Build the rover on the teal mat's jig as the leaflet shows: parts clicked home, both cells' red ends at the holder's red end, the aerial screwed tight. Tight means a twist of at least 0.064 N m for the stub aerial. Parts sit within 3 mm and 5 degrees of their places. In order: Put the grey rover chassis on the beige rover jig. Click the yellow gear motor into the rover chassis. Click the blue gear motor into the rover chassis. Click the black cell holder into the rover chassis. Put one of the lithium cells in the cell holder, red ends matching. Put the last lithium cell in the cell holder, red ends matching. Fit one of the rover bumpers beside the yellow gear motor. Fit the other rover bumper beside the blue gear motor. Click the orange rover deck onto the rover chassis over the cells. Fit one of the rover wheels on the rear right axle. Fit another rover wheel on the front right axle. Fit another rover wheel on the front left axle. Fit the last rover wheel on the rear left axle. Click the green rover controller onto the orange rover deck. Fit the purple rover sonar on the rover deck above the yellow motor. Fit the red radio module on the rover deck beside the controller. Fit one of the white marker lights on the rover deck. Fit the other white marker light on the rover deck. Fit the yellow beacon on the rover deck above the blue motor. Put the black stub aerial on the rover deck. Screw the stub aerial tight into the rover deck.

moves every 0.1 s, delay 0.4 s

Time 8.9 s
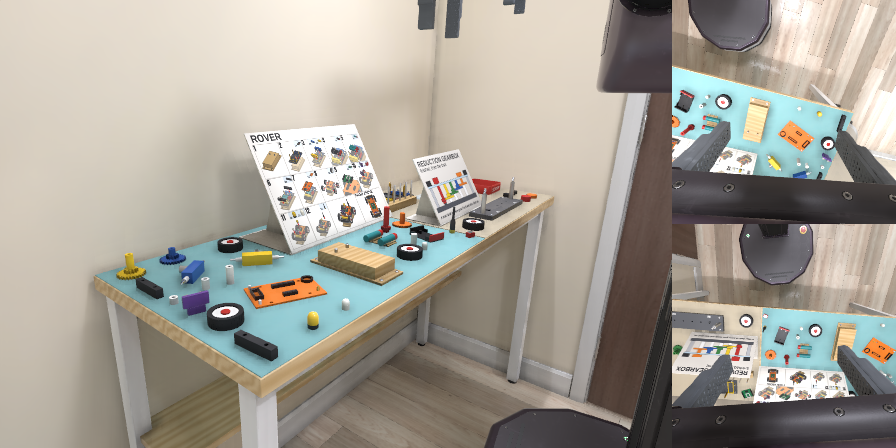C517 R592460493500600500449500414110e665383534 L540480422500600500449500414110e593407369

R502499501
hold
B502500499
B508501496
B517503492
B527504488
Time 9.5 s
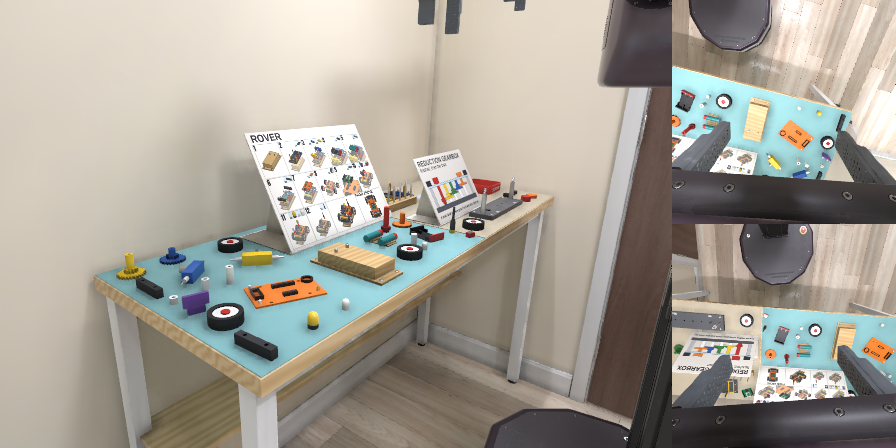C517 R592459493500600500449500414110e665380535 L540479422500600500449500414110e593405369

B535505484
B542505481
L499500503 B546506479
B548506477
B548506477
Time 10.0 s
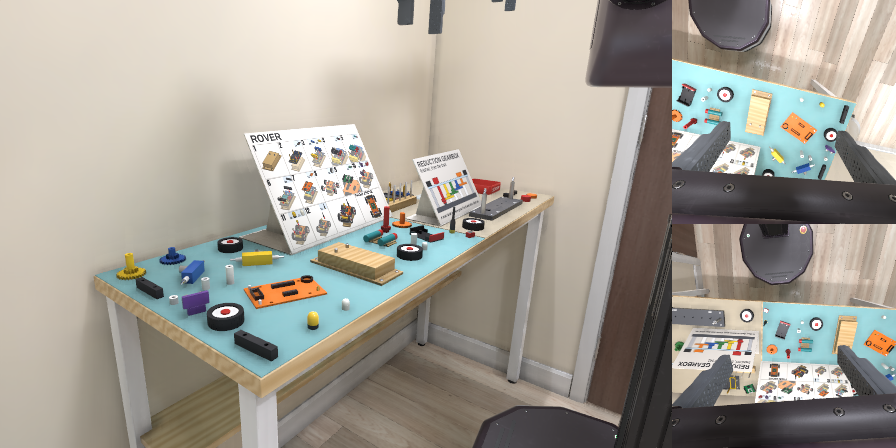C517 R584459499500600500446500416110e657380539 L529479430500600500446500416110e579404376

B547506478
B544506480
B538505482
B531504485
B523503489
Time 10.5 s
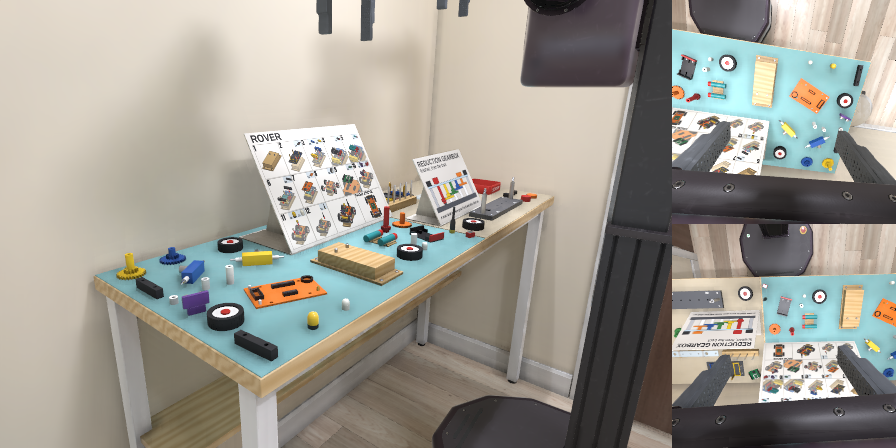C517 R564459516500600500440500420110e644380548 L504479451500600500440500420110e554404390

B514502494
hold
hold
hold
hold
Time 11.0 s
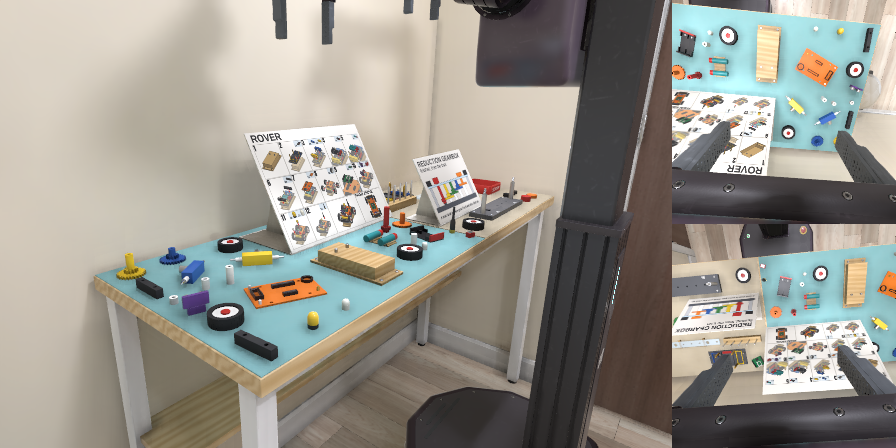C517 R551459529501600500436500424110e632380556 L487479467501600500435500424110e533405405

hold
hold
hold
hold
hold
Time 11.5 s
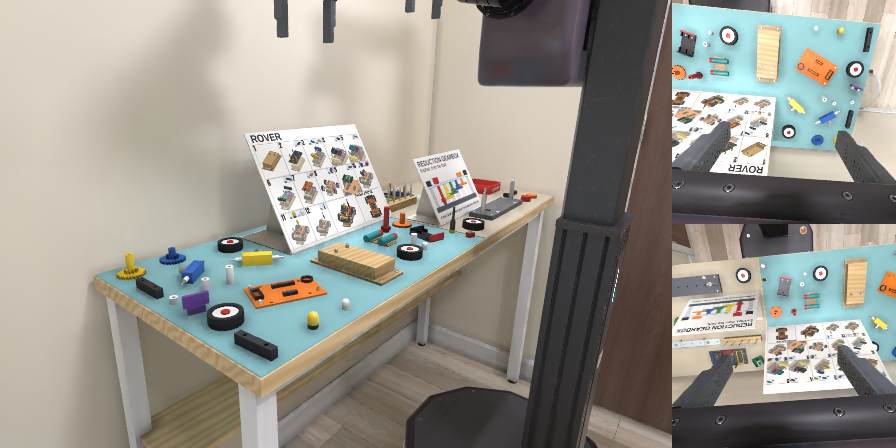C517 R552459528500600500436500424110e631380557 L488479466500600500435500424110e531405406

R503507506500505500488
R502516515500511500500e491505515
R501525524500518500500e487510525
R501531530500526500500e485515533 L500500502
R502537535500535500500e484519537
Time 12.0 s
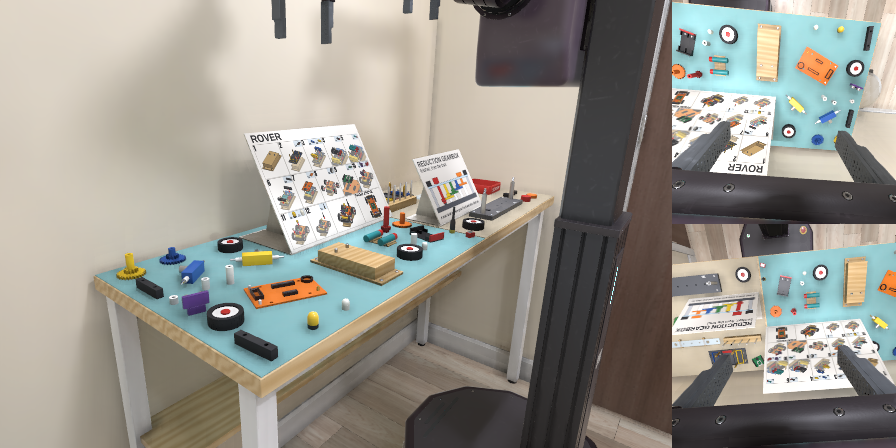C517 R552459529500600500435500424110e630380557 L488479467500600500435500424110e531405406

R504540537500541500500
R504540536500544501500
R503538534501546501500
R503536533501546500500
R502534532500546500500
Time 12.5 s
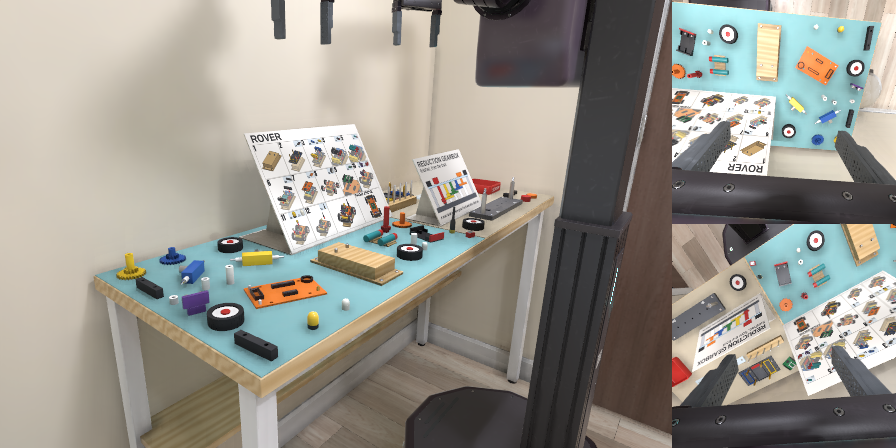C517 R552476544501600499407501464098e624387572 L487479467500600500435500424110e531405406

R502533531500546500500e495520521
R502532530501547500500e496519519
R503531529501547501500e496522519
R503531528500546501500e497523518
R503530528500546501500
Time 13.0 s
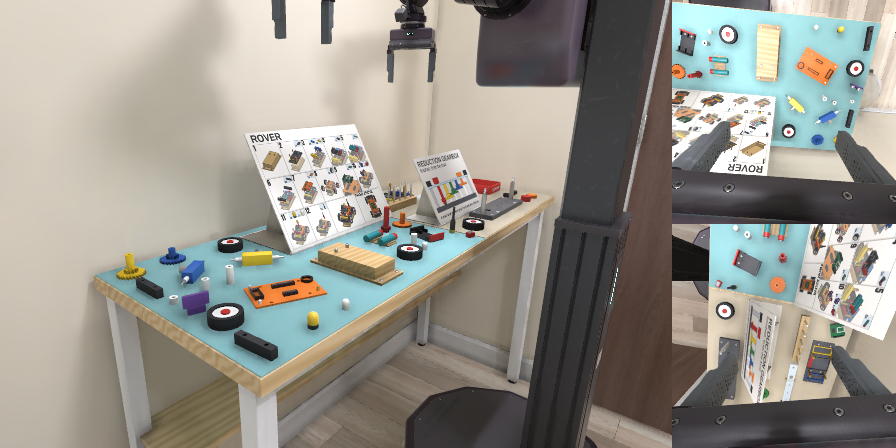C517 R552497563500600499413501549098e620399588 L488479467500600500435500424110e531405406

R502530528500546500500e498530520
R502530528500546500500e499535520
R502531528501546500500
R502531528501546500500
R502531529500546500500
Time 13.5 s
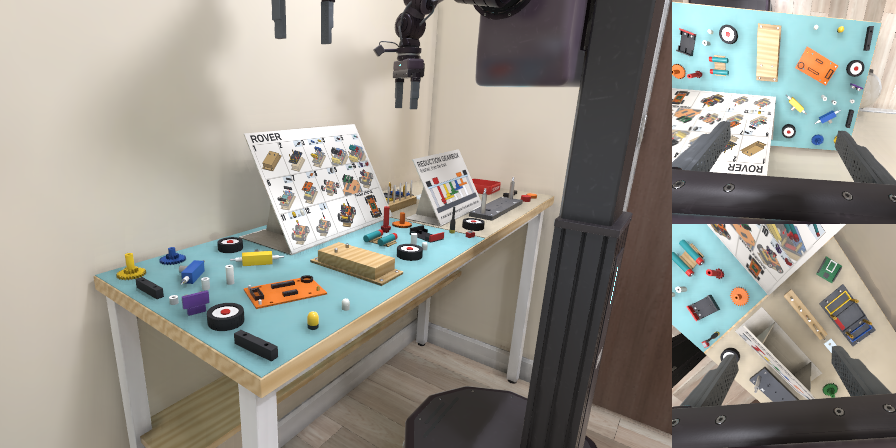C517 R553515578500600499484501599098e619411598 L488479467500600500435500424110e531405406

R503531529500546501500e503534513
R503532530501547501500
R503534531500547500500
R502535532500546500500
R501536534500546500500
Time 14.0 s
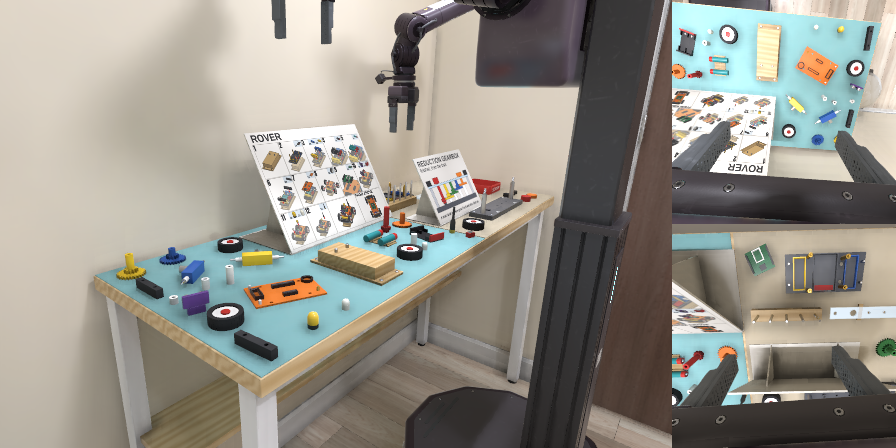C517 R553532594500600499566500575098e619428607 L488479467500600500435500424110e531405406

R501538535501545500500
R502540535501542500500
R502539533500538501500
R502536527500530501500e488526496
R501531519501522501500e487521495
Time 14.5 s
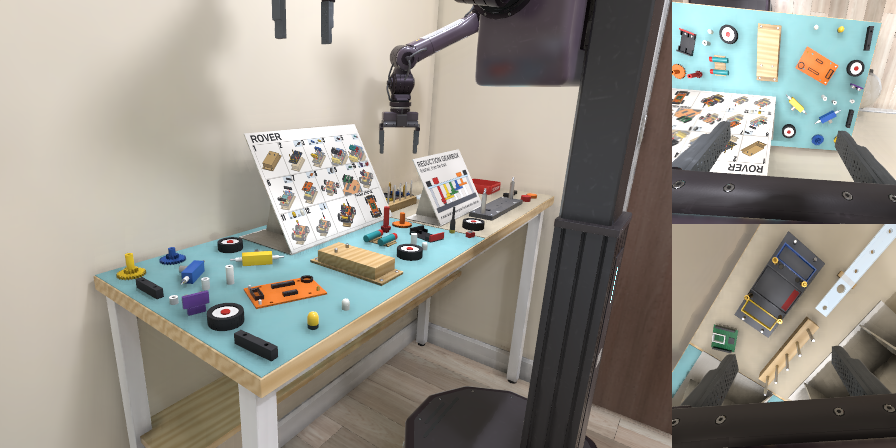C517 R554552613500600499600500495098e619445611 L488479467500600500435500424110e531405406

R500523511501515501500
R501517504500509500500
R501509501
hold
hold
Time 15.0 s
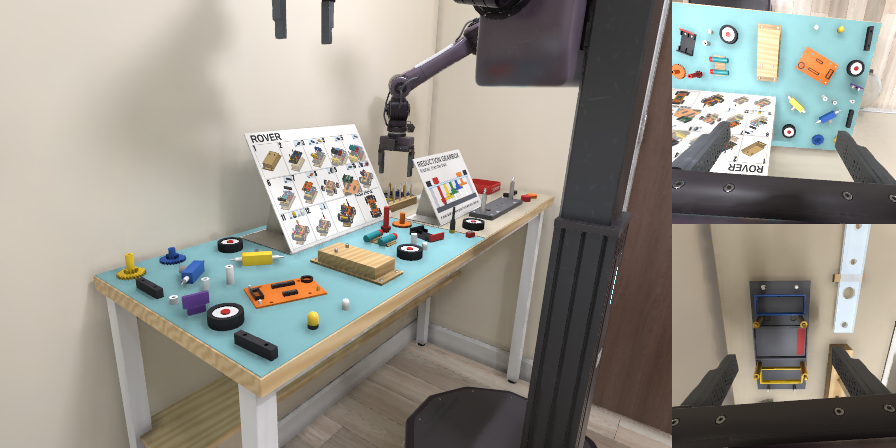C517 R554572627500600500580500440098e615460610 L488479467500600500435500424110e531405406

hold
hold
hold
R502498499
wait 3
R499505499500500500495
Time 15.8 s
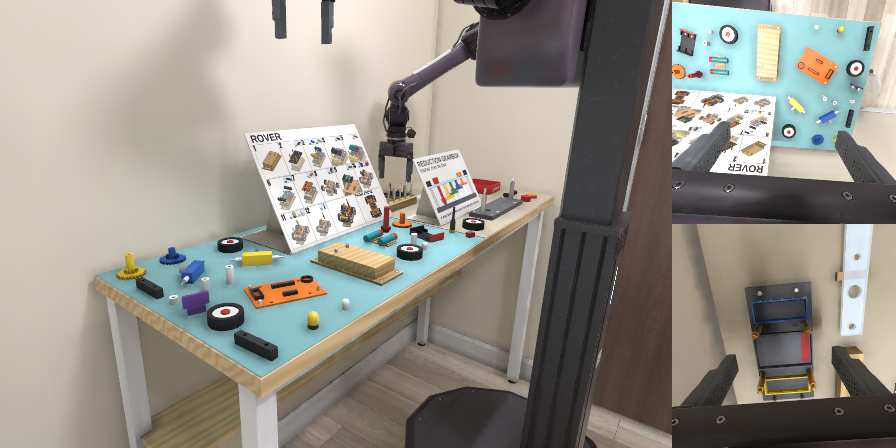C517 R554576628500600500577500436098e613463609 L488479467500600500435500424110e531405406

R498511499
R499515499
R500516499501500501506
R501516499
R501516500
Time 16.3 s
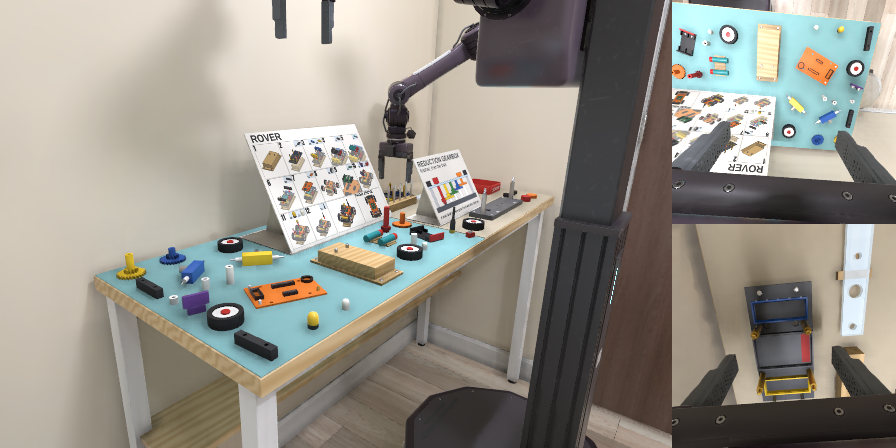C517 R554578628500600500577500436097e612465608 L488479467500600500435500424110e531405406

R502517500
R501516500
R501511500
R501506499500500500479
hold
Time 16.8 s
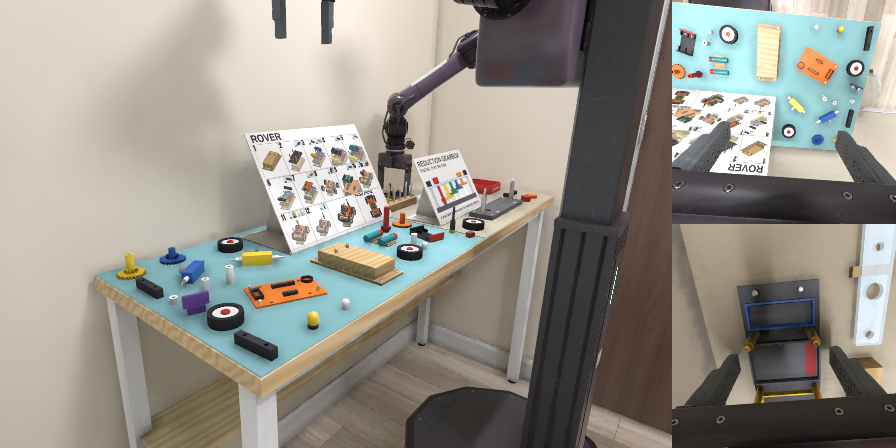C517 R554586628500600500577500436093e610470606 L488479467500600500435500424110e531405406

R502500500
hold
hold
hold
R501498500
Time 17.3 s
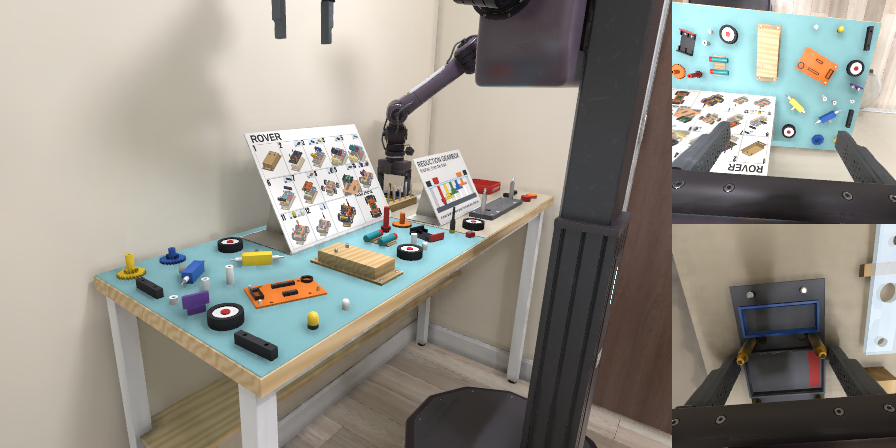C517 R554591628500600500577500436093e608474604 L488479467500600500435500424110e531405406

R501491500
R501482499
R501472499500498500500
R501465499500496500500e506477508
R501455499500491500500e509469508
R502448497499485500500e511466508
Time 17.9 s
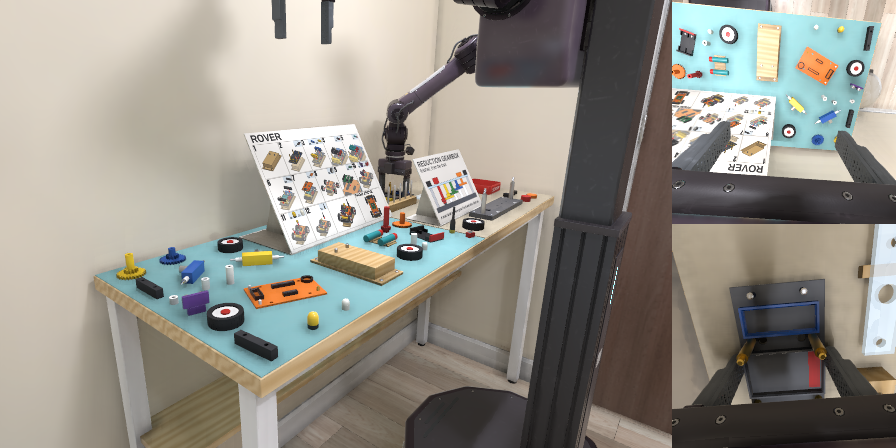C517 R554590628500600500577500436083e608473605 L488479467500600500435500424110e531405406

R503443491499480500500
R504442482500475500500
R505446469500472500500
R507454458500470499500
R508465449500469499500
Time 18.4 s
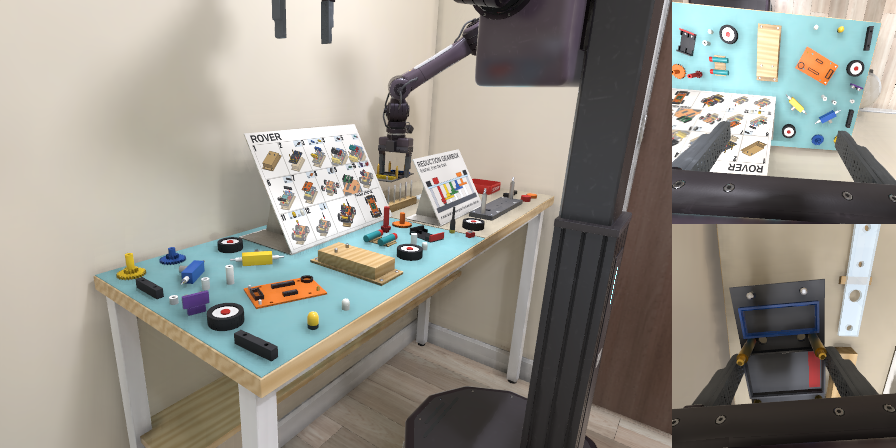C517 R554569628499600500585501448083e615458610 L488479467500600500435500424110e531405406

R507474442500468499500e500480497
R508480439499468500500e496483496
R508483438499468500500
R509483438500469500500
R509484439500471499500
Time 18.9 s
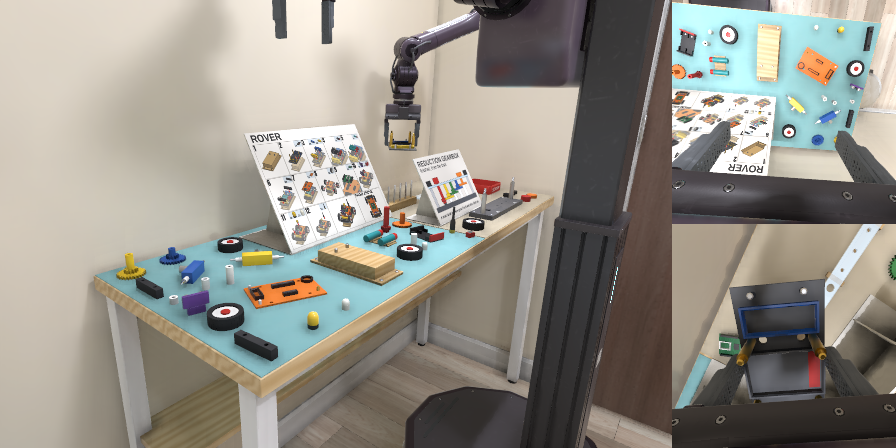C517 R556542609499600501600501498083e624442612 L488479467500600500435500424110e531405406

R508485442499475499500
R507487446499479500500
R507491455500485500500e476492489
R506497464500489500500e477494489
R504505476499493500500e483501493
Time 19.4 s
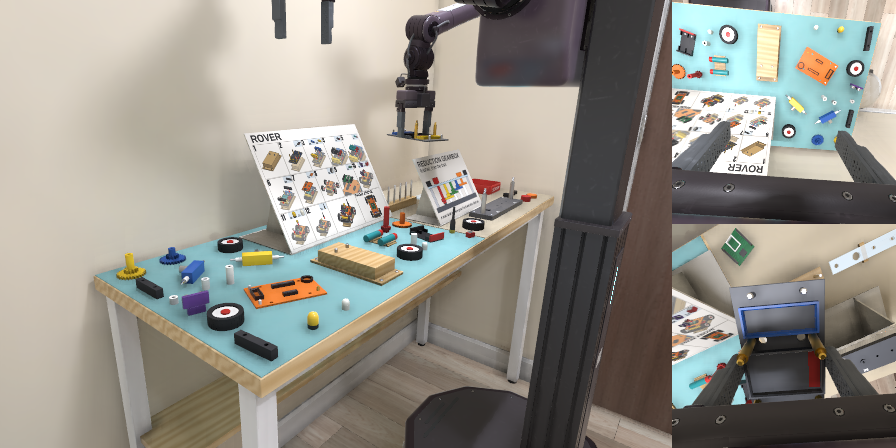C517 R560532576499600501584500554083e620434609 L488479467500600500435500424110e531405406

R503510488499496500500e489506497
R502508496e494505499
hold
hold
hold
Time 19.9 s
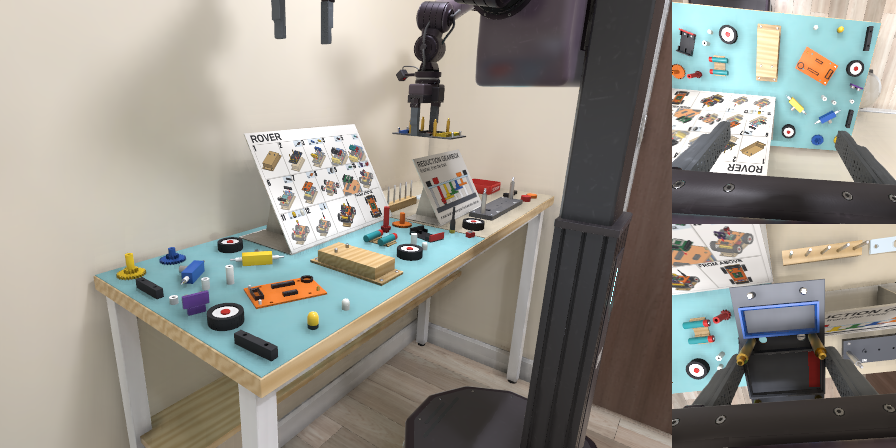C517 R563530554500600501566500575083e608431604 L488479467500600500435500424110e531405406

hold
B499504500
B498512500
B496521500
B495530500
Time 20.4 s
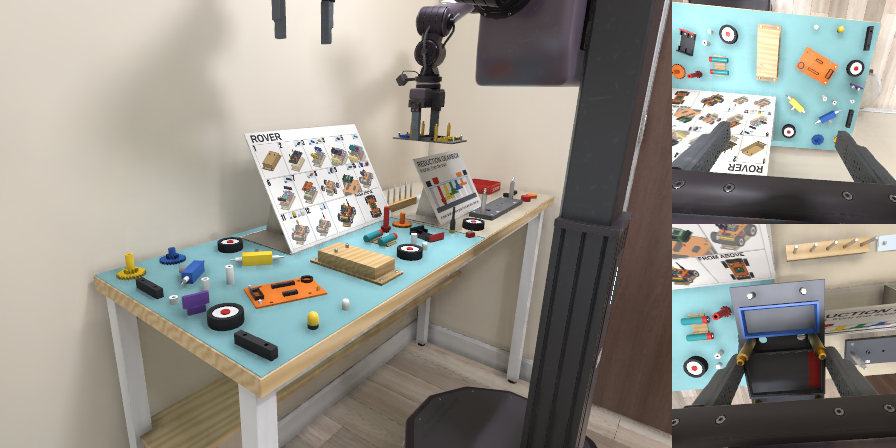C517 R563532553500600500565500576083e607432604 L488479467500600500435500424110e531405406

R499498495 B493537500
B492543501
B491548501
B491552500
B491555500
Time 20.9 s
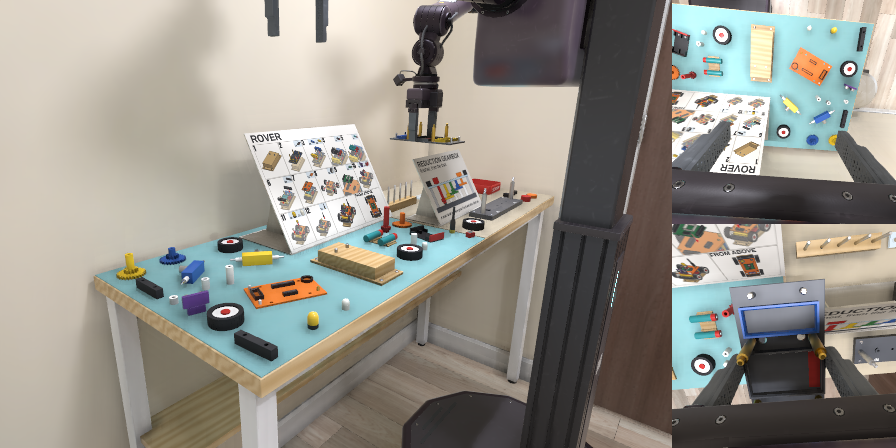C517 R559532546499600500565501576083e602432596 L484479461500600500435500424110e527405398

B490556500
B490556501
B490554501
B491552500
B491548500
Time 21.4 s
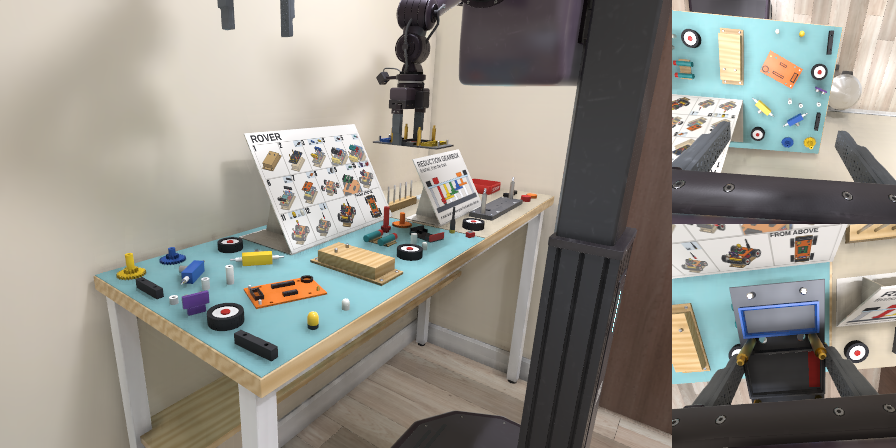C517 R545532522499600500565500576083e588432573 L470479436500600500436500424110e513405374

B492543500
B493536500
B495529500
B496522501
B498513501
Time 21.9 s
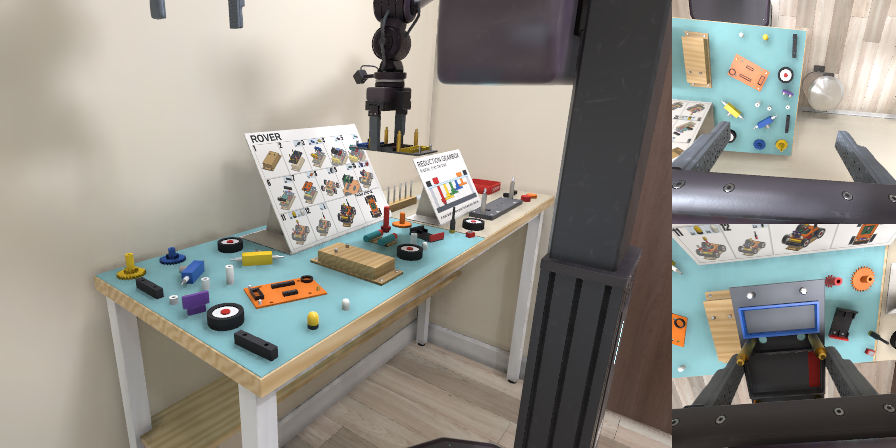C517 R529532493500600500565500576083e572432543 L454479407500600500436501423110e496404345

hold
hold
R503501502 B500500500
R502508500
R500517497
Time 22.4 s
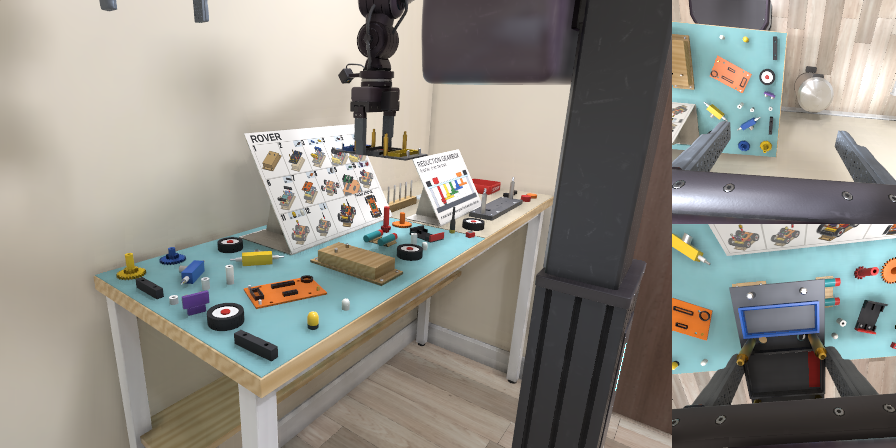C517 R522532482500600500565500576083e566432534 L447479396500600500436501423110e491404336

R500527498
R501536500
R502544502
R503550503e489530498
R503549502500501500500e488530496
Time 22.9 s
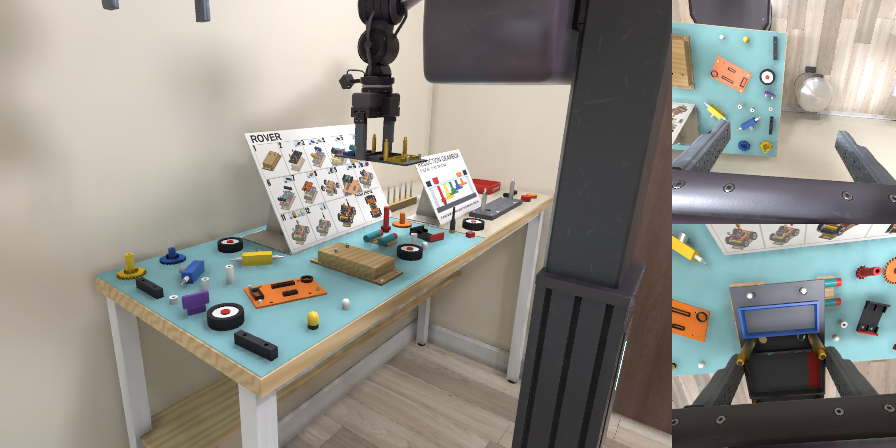C517 R523536483500600500565500576083e564434534 L448479397500600500436500423110e491405335

R503544501e490528496
R502538500e493524496
R502532500
R501523500e500519499
R502516500e506521502
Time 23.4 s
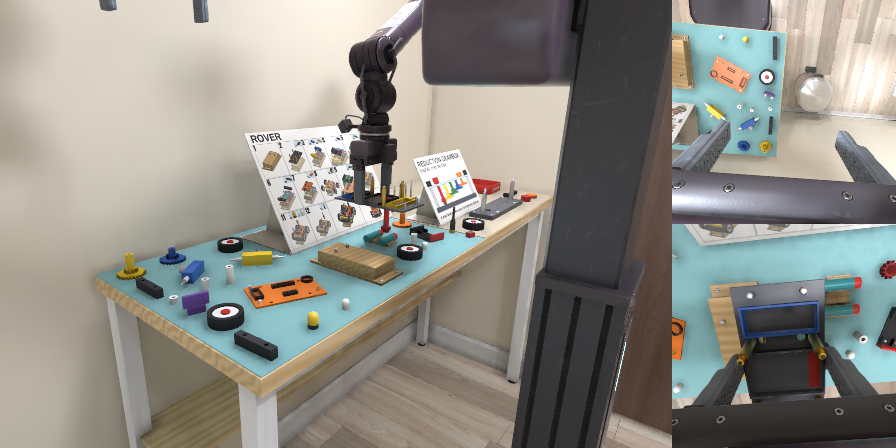C517 R523561484500600500565500576083e558450533 L448479397500600500436500423110e491405335

R502507501
hold
R501499500
hold
R500499499
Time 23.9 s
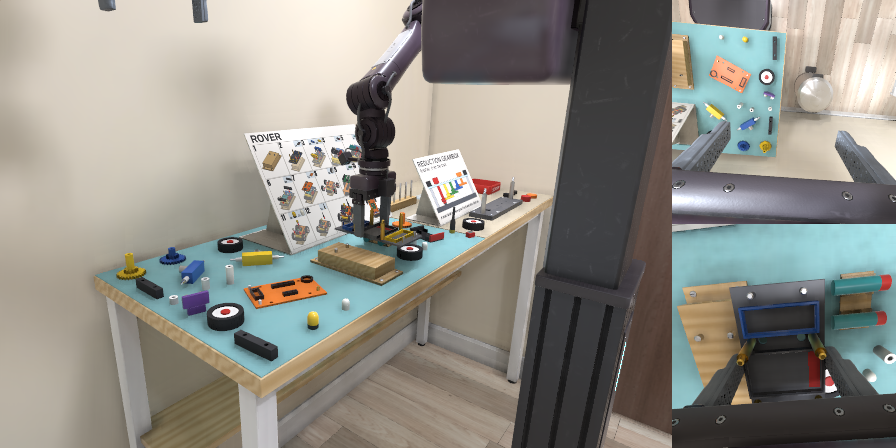C517 R523577483500600500565500576083e557462532 L447479396500600500436500423110e491405335

R496499493
R490499487
R485498481
R482498477500499501500
R481499477
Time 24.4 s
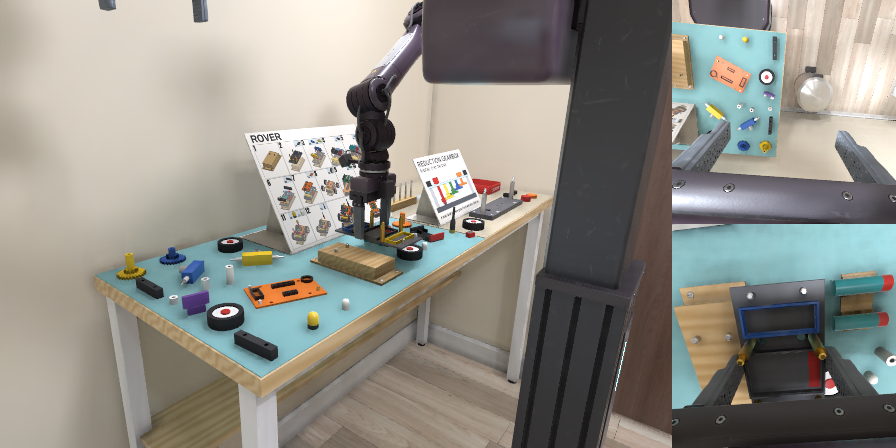C517 R523577484500600500565500576083e557463532 L447479396500600500436500423110e491405335

R483499479
R489503485
R494506491
R498505496
hold
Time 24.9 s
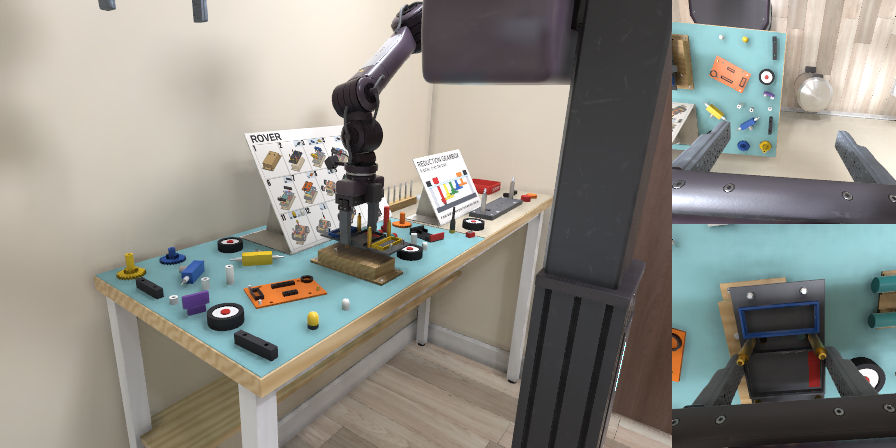C517 R514577473500600500565500576083e548466524 L447479396500600500436500423110e491405335

hold
hold
R501499500500499500500
R501500500
R501501500
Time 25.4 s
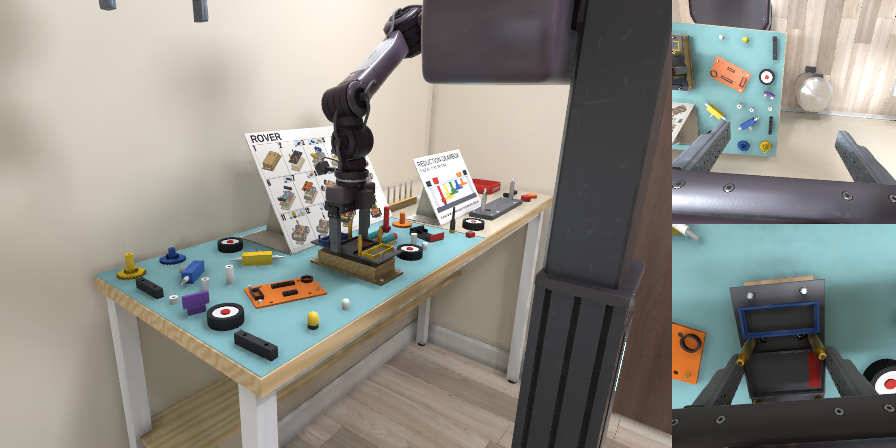C517 R510579469499600500565500576083e544469520 L448479397500600500436500423110e491405335

R502503500
R502504500
R501505500
R501505500
R501505500
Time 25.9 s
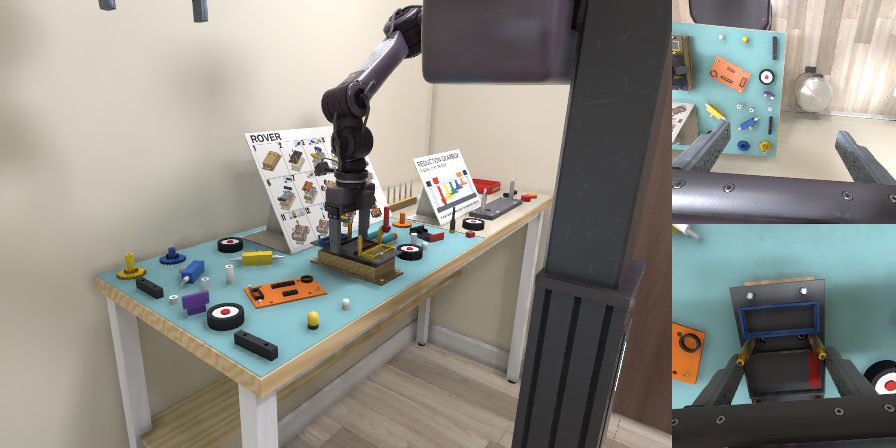C517 R510580469499600500564500577083e544469520 L447479396500600500436500423110e491405335

R501504500
hold
R501499500
hold
hold
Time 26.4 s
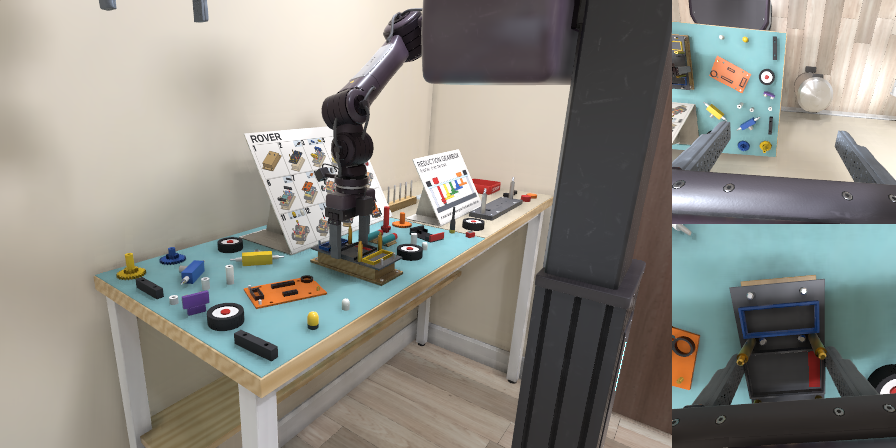C517 R510583469500600500564500577083e544471519 L448479396500600500436500423110e491405335

hold
hold
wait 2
L501501499
L500503497501499500500
L500506494502499500500
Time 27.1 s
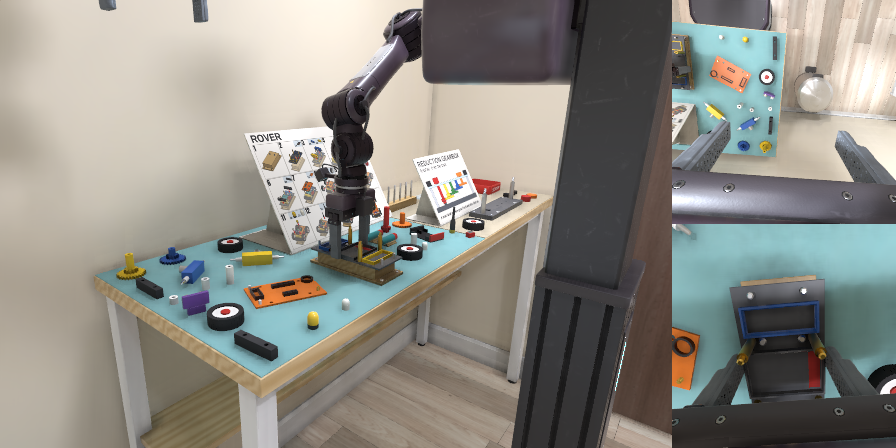C517 R510583469500600500564500577083e544471519 L448479396500600500436500423110e491405335

L499510492502499499500
L499514491503499499500
L499518491503499499500
L501522491504499499500
L502526493504500498500e493526486
L504530495504501498500e491530487
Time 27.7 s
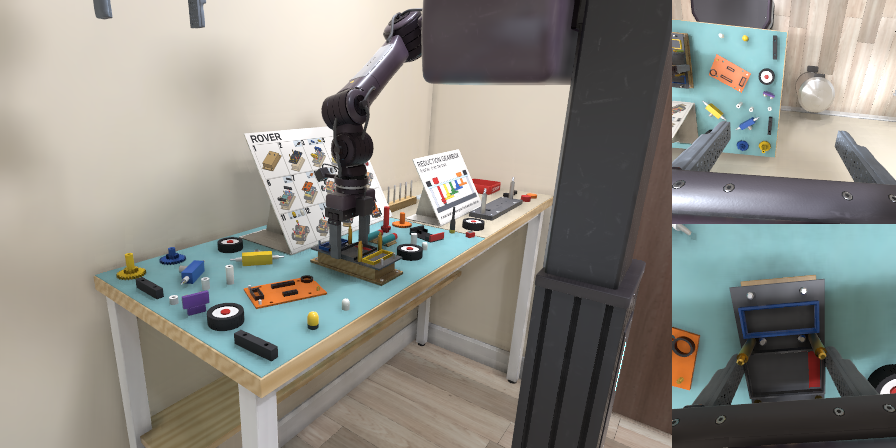C517 R510583469500600500564500577083e544471519 L447482394501600502437503423110e491408333

L506534499504502497500e490532488
L509536504504504497500e488534491
L513538510504506497500e486536494
L516540515504507497500e484538498
L519539520504509497500e482538502
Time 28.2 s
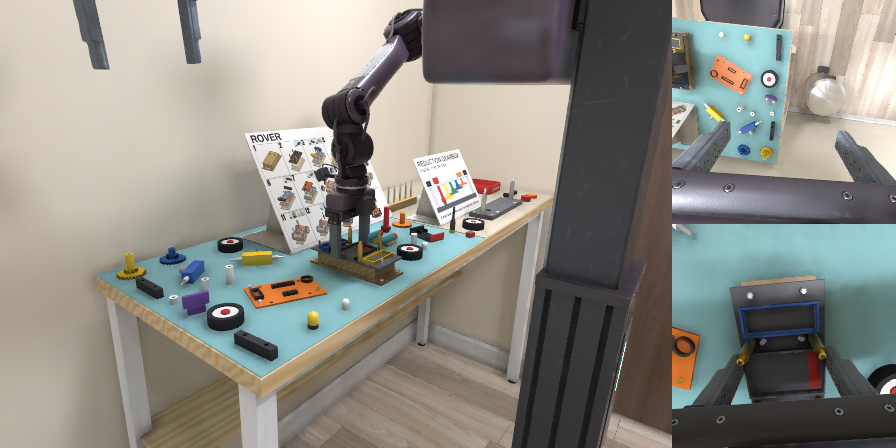C517 R510583469500600500564500577083e544471519 L446496390505599510437511423110e489421325

L522537525503512498500e479539506
L525535528502514499500e477536512
L526533530502515500500
L528530529502517500500e478531519
L528525528501518501500e477529523
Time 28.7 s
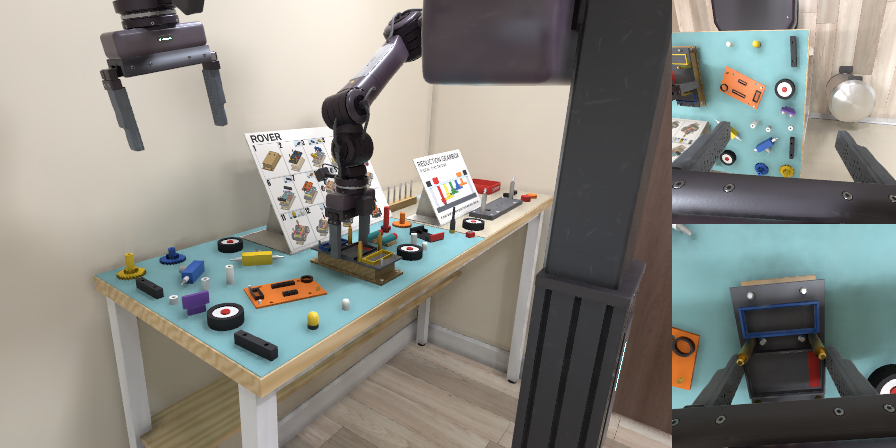C517 R510583469500600500564500577083e544471519 L453517396513598517430521432110e482440322

L527522526500518503500e476519527
L524519524500519505500e477512530
L524518520499520506500e478509531
L521515515498518506500e481507530
L517512511498517506500e484504528
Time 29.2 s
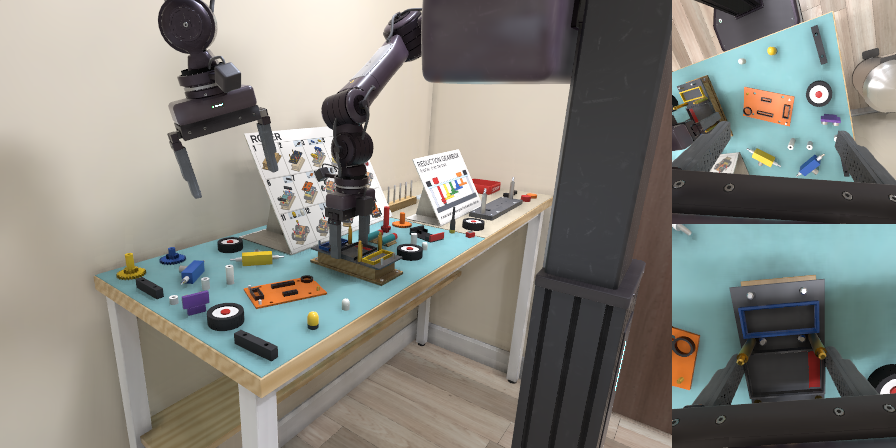C517 R510583469500600500564500577083e544471519 L467535412519597515413524457110e470457331

L514510508498516506500e486501527
L511508506498515506500e487497524
L508507504498513506500e489495523
L505505502498511506500e492496521
L503503501498509505500e494498517
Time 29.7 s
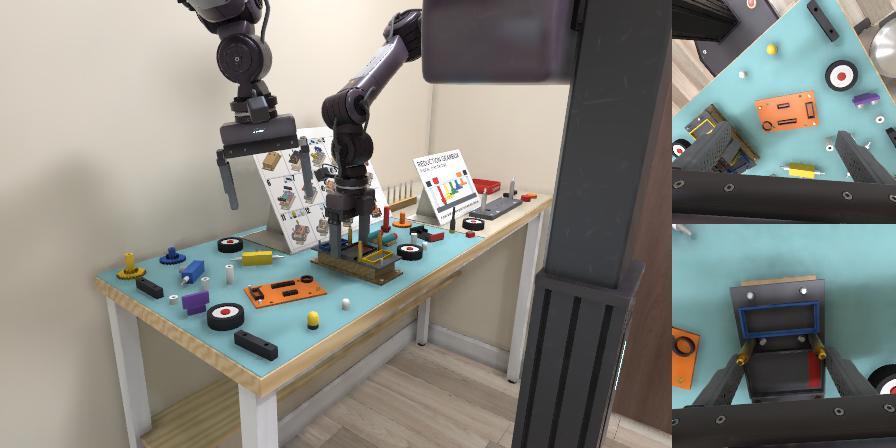C517 R510583469500600500564500577083e544471519 L478545422513599507401513490110e459462347

L503503500498507504500
L502502500499505503500e496496509
hold
hold
L502499499
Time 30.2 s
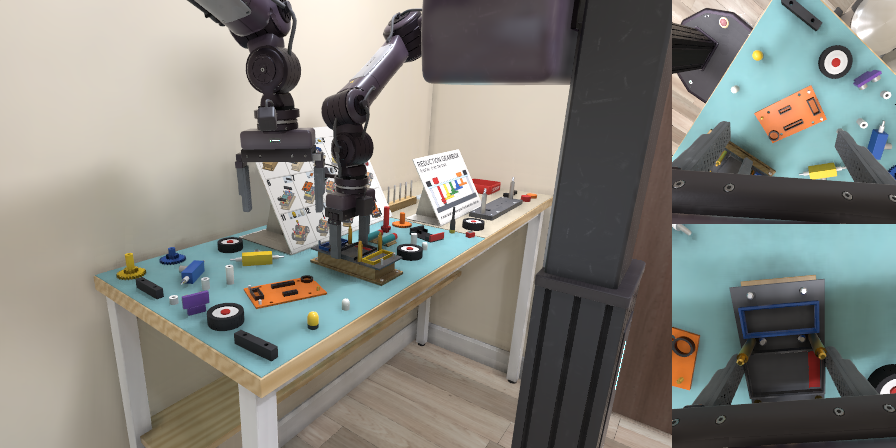C517 R510583469500600500564500577083e544471519 L481548424503600501401503513110e454460358

hold
hold
hold
hold
L502499500
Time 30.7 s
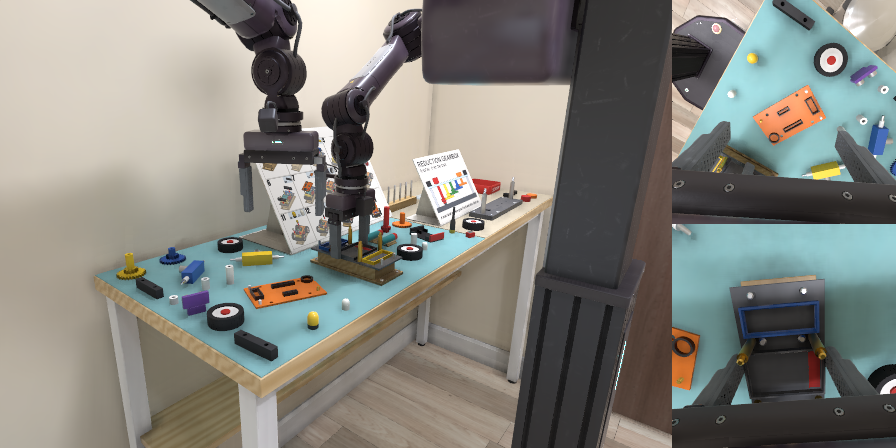C517 R510583469500600500564500577083e544471519 L481549424500600500402500518110e453459360

L503499500
hold
hold
R501499500500500500514
R501500500500500500510
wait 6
